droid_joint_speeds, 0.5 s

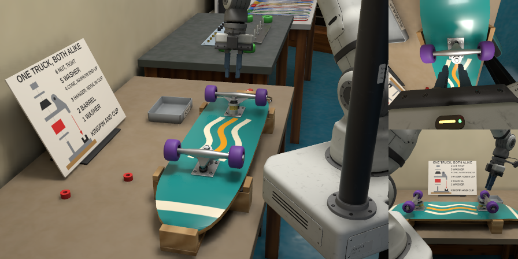R joints -1 34 94 11 63 33, 585 49 1014, -20 16 -97, -62 -79 -1, 22. Torso joints 553. Base. Camera -651 718 1489, 83 -36 -43, -41 -91 -3

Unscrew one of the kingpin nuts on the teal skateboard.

[-0.01, 0.02, 0.10, 0.02, -0.12, 0.41, 0.80, 0.000, 0.000, 0.000, 0.000]
